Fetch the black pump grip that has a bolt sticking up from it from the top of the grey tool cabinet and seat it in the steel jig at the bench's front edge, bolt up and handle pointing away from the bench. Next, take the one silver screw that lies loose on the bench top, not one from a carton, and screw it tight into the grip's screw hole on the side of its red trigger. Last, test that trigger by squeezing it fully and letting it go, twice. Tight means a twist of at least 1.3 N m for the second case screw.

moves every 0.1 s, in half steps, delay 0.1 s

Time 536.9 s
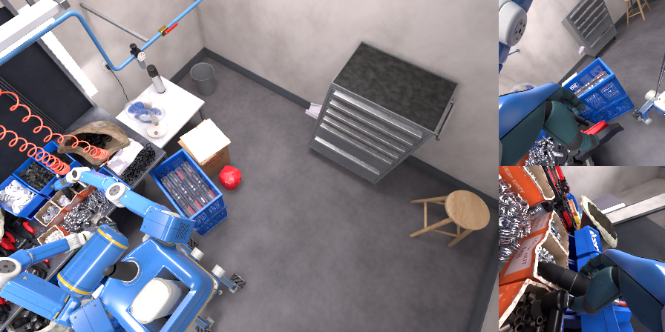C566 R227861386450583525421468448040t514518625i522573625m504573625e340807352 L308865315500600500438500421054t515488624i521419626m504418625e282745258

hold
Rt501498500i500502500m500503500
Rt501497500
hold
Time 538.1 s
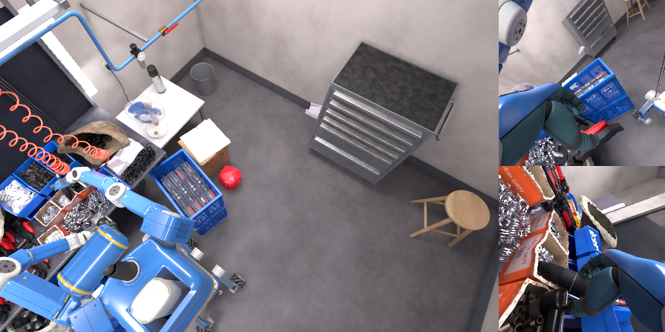C566 R227861386450583525421468448051t515513624i522579625m504579625e340807352 L308865315500600500438500421054t515488624i521419626m504418625e282745258

hold
hold
hold
hold
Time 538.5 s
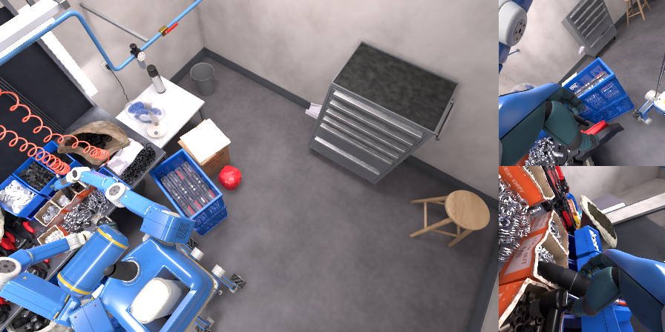C566 R227861386450583525421468448051t515514624i522579625m504580625e340807352 L308865315500600500438500421054t515488624i521419626m504418625e282745258

R506496497
hold
hold
hold
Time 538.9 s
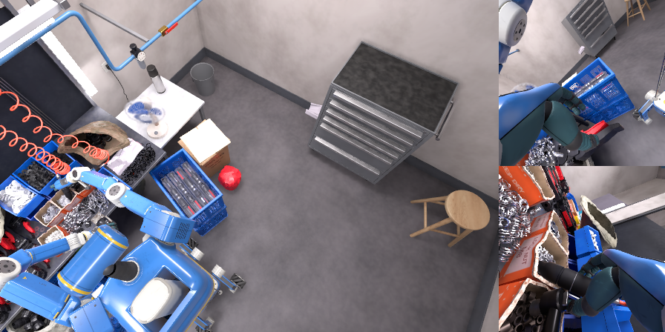C566 R227861386450583525421468448051t515514624i522579625m504580625e340807352 L308865315500600500438500421054t515488624i521419626m504418625e282745258

hold
hold
hold
hold
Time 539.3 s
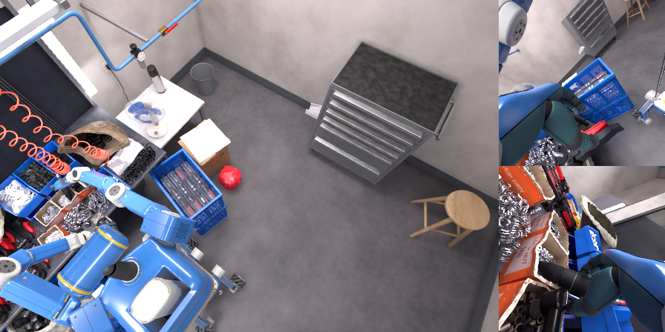C566 R227861386450583525421468448050t515514624i522579625m504580625e340807352 L308865315500600500438500421054t515488624i521419626m504418625e282745258

hold
hold
hold
hold
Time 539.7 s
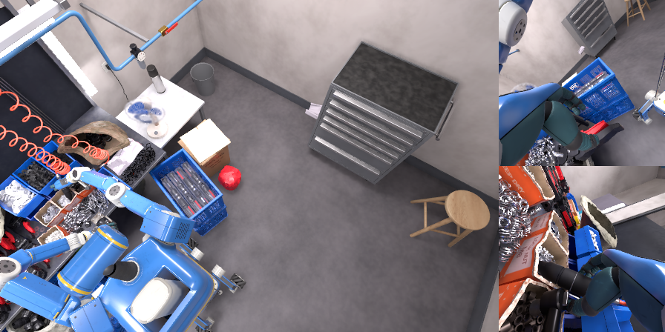C566 R227861386450583525421468448050t515514624i522579625m504580625e340807352 L308865315500600500438500421054t515488624i521419626m504418625e282745258

hold
hold
hold
hold
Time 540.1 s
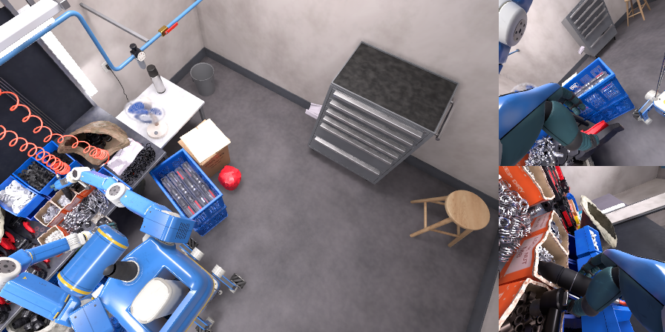C566 R227861386450583525421468448050t515514624i522579625m504580625e340807352 L308865315500600500438500421054t515488624i521419626m504418625e282745258

hold
hold
hold
hold
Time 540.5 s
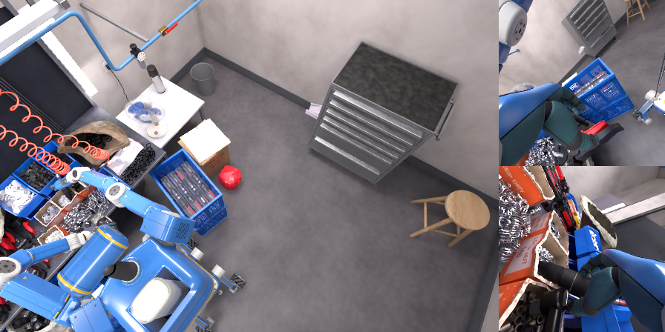C566 R227861386450583525421468448050t515514624i522579625m504580625e340807352 L308865315500600500438500421054t515488624i521419626m504418625e282745258

hold
hold
hold
hold
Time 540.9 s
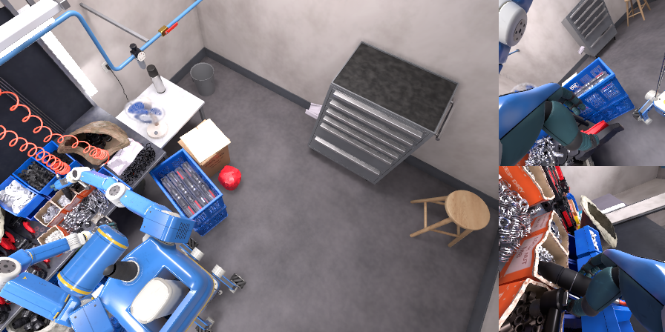C566 R227861386450583525421468448050t515514624i522579625m504580625e340807352 L308865315500600500438500421054t515488624i521419626m504418625e282745258

hold
hold
hold
hold
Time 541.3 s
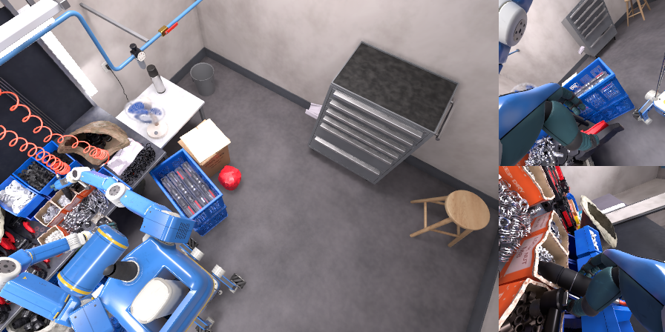C566 R227861386450583525421468448050t515514624i522579625m504580625e340807352 L308865315500600500438500421054t515488624i521419626m504418625e282745258

hold
hold
hold
hold
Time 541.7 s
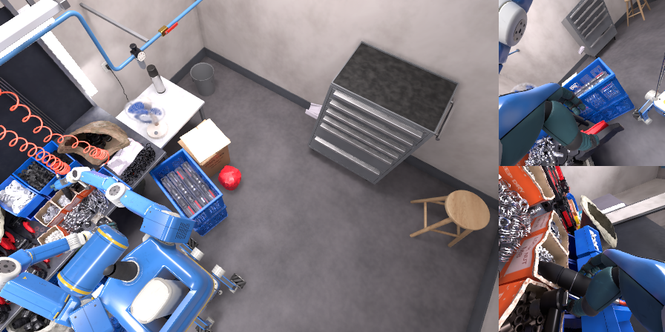C566 R227861386450583525421468448050t515514624i522579625m504580625e340807352 L308865315500600500438500421054t515488624i521419626m504418625e282745258

hold
hold
hold
hold
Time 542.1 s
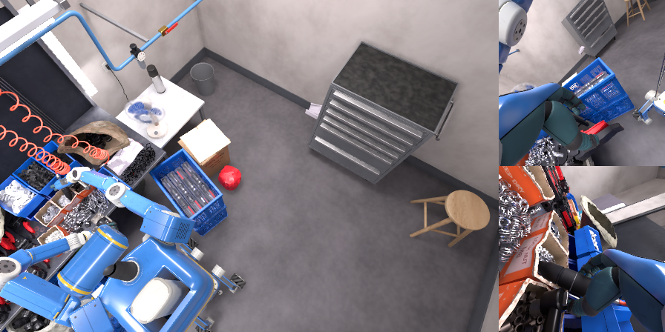C566 R227861386450583525421468448050t515514624i522579625m504580625e340807352 L308865315500600500438500421054t515488624i521419626m504418625e282745258

hold
hold
hold
hold
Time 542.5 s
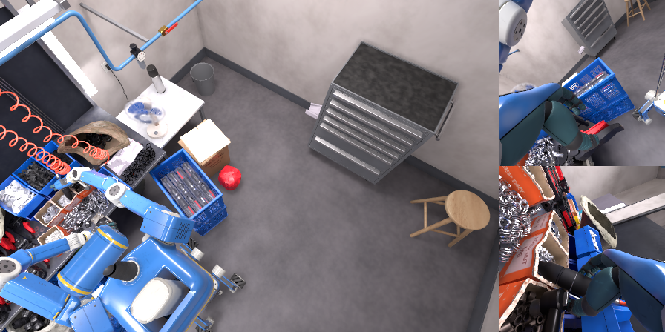C566 R227861386450583525421468448050t515514624i522579625m504580625e340807352 L308865315500600500438500421054t515488624i521419626m504418625e282745258

hold
hold
hold
hold
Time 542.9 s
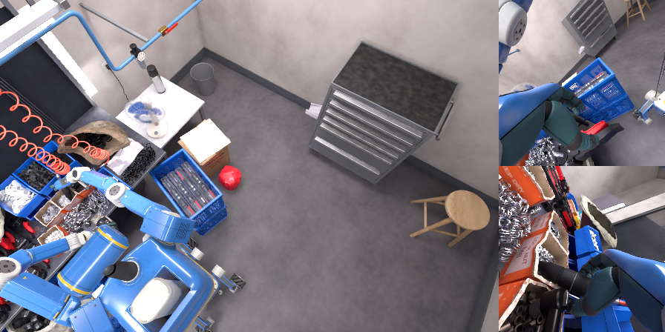C566 R227861386450583525421468448050t515514624i522579625m504580625e340807352 L308865315500600500438500421054t515488624i521419626m504418625e282745258

hold
R505490499t500497500i500503500m500503500e514500520
R509482501e526496543
R514474499
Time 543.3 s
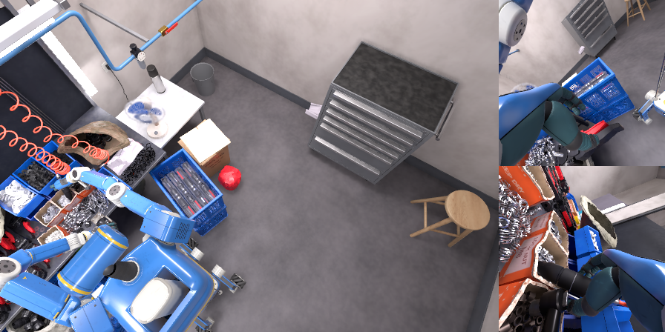C566 R227860386450583525420468449053t515513624i522580625m504581625e343807357 L308865315500600500438500421054t515488624i521419626m504418625e282745258

R518466497
R526458492
R530452488
R539450486
